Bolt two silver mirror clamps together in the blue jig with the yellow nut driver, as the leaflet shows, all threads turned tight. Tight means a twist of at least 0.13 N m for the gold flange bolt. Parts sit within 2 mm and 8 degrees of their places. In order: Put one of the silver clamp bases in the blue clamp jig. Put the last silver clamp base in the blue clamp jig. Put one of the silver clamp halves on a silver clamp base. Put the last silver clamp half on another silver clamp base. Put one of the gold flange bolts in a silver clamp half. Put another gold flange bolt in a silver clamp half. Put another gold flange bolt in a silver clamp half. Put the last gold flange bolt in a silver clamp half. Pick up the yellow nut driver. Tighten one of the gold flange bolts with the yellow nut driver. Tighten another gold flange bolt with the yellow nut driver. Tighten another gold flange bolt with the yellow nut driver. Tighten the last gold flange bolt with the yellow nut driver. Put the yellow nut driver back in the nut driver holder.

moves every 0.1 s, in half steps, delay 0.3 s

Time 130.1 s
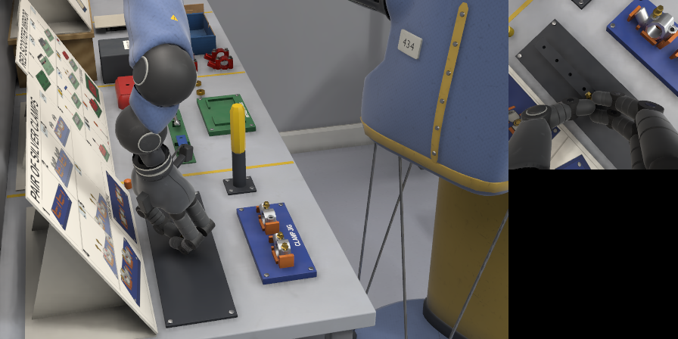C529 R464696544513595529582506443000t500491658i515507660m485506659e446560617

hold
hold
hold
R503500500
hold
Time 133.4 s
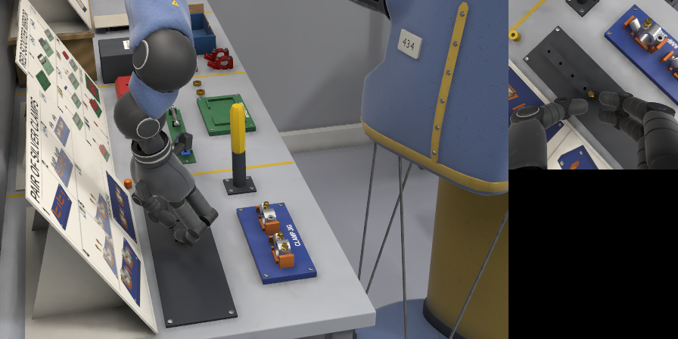C529 R464690544513595529582506443015t500481658i515518660m485518660e448555618

hold
R503498500496500501500t500499500
R504498502491498501500
R503498508485496503500
R503496508478496504500
R504496509469494505500
R504496512465494506500
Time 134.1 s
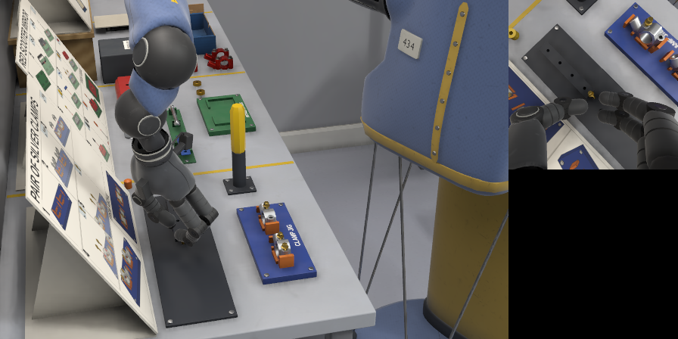C529 R464690544512596525583505444016t500480658i515518660m485518660e446555623

R504496512465494506500
R504498509464494504500e467518605
R504498509464494504500e469524607
R504498512462494505500
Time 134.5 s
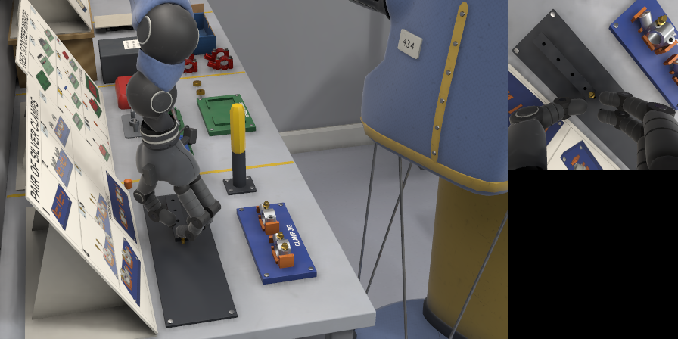C529 R464690546508600504585496447016t500480658i515518660m485518660e438557643

R504498512462494505500
R504500512463494507500
R504500509465494506500
R504500509464492504500
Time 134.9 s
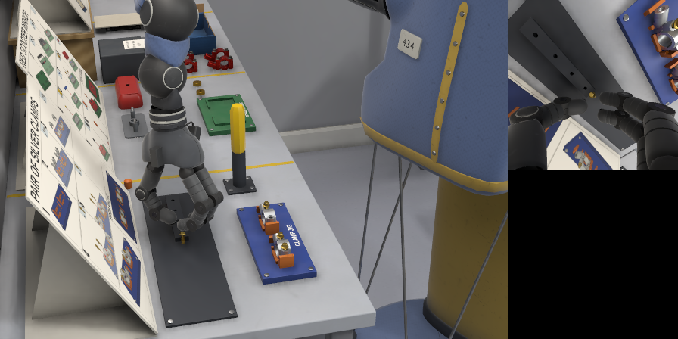C529 R464690547505597478588485454016t500480658i515518660m485518660e432562665

R503500510462492505500e484566611
R501500512462494505500
R503500510466494505500
R501502509472494506500
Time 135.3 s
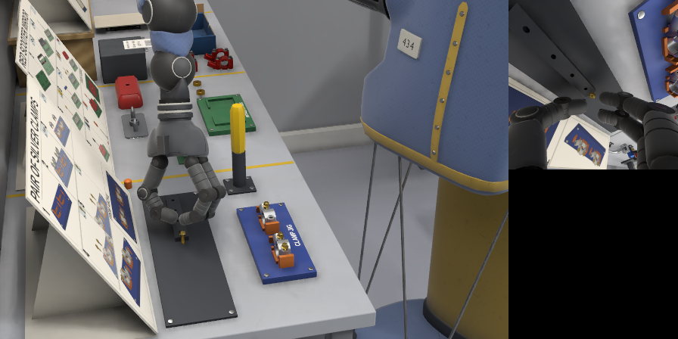C529 R464690549503588453590478463016t500480658i515518660m485518660e428573686

R504500505480496502500
R501498502487498502500
hold
R503498500
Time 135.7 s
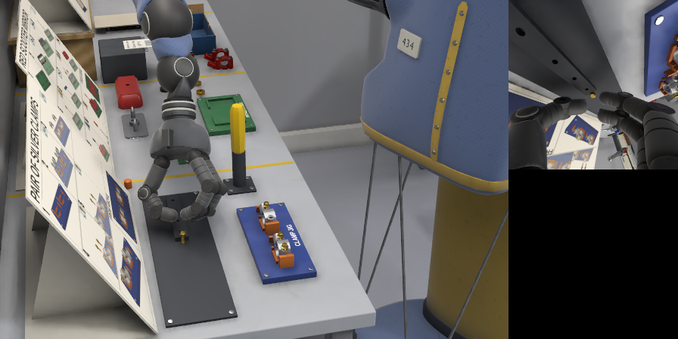C529 R464690550502577437592474472016t500480658i515518660m485518660e426583700

R503498500
hold
hold
hold
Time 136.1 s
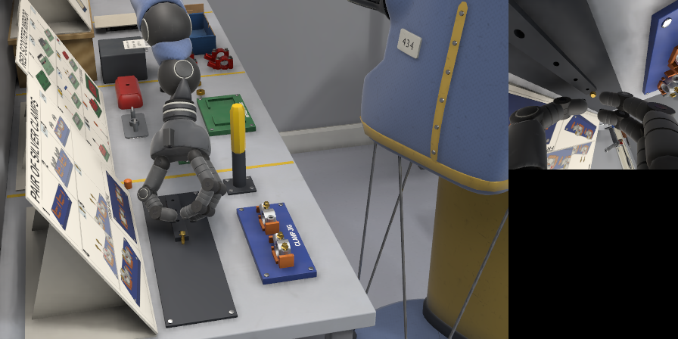C529 R464690550502574432593473474016t500480658i515518660m485518660e426587704

hold
R503500498
R504502495
R503506490503500500500
R502510486504500499500
R504512485504500499500
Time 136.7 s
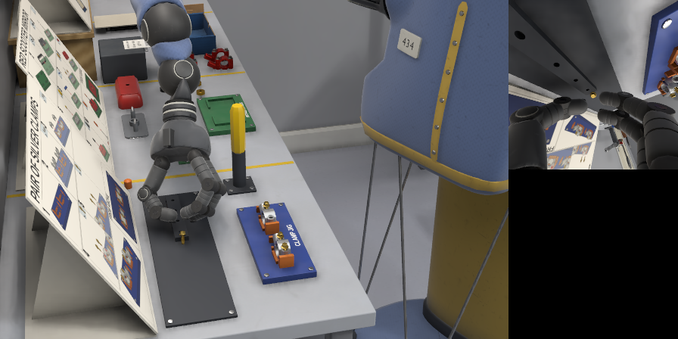C529 R464690550502574432593473474016t500480658i515518660m485518660e426588704

R502510486
R503508490503500500500
R504506492
R504504495
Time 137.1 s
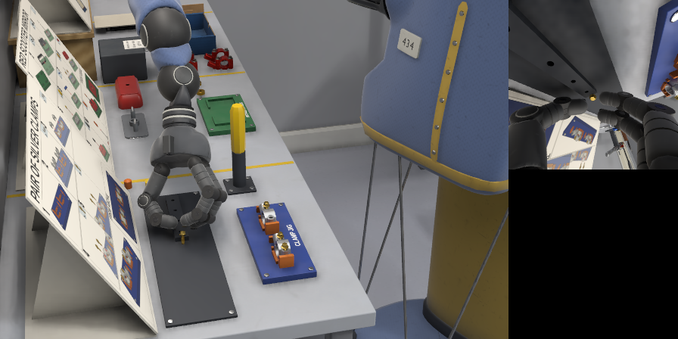C529 R464693548503575434593474474016t500480658i515518660m485518660e425587698

R502502496
Rt500500501e500500500
hold
Rt500499502
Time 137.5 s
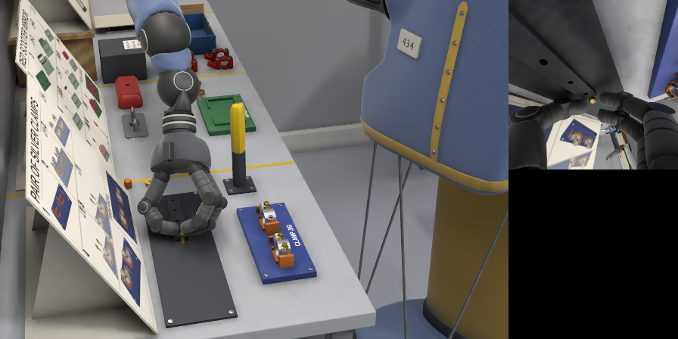C529 R465694546503576435593474473015t500480657i515518660m485518660e425588696

hold
Rt500499502
Rt500499502
hold
Rt500498502
Rt500503502i500496501m500496501
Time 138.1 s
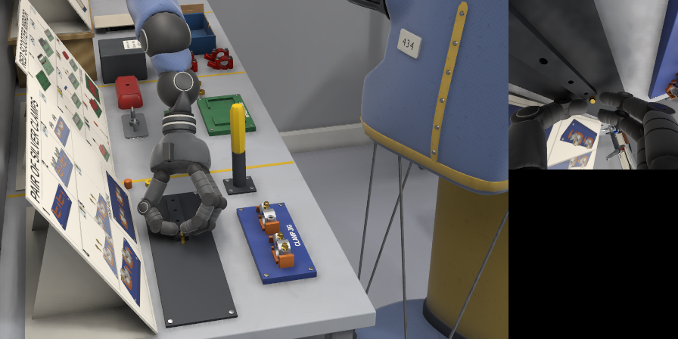C529 R464694546502576435593474473015t500481658i515518660m485518660e425587696

Rt500504501i500495500
Ri500495500m500495500
Rt500504500i500495500m500495500
Rt500503500i500495500m500495500
Rt500503500i500500499m500495500
Rt500503501i500501499m500495500
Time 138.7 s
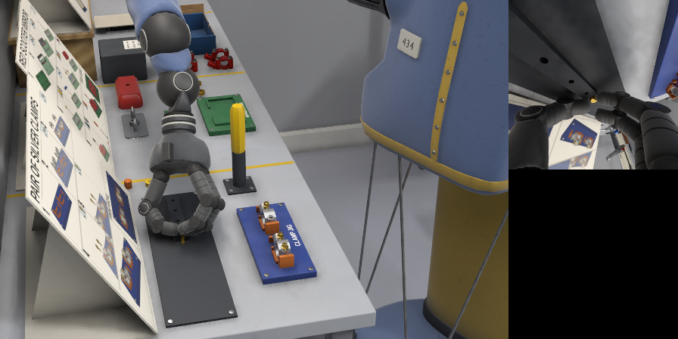C529 R464694546502576435593474473007t500484658i515514660m485514660e425587696

Rt500503501
Rt500503501
Rt500499500i500499500m500499499
Rt500500499i500497499m500498499
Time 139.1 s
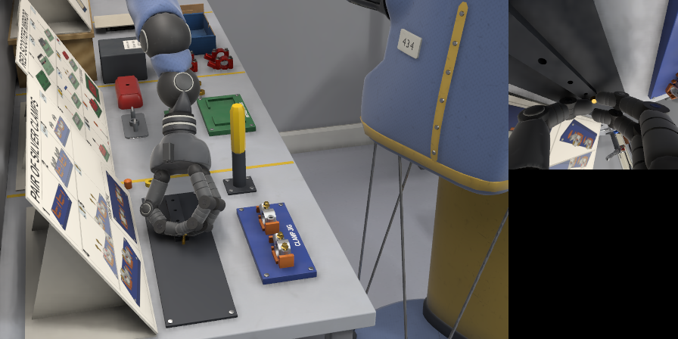C529 R465694546503576435593474473000t500489658i515513660m485508660e425587696

Rt500500499i500496499
Ri500497499m500498499
Ri500498500m500499500
hold
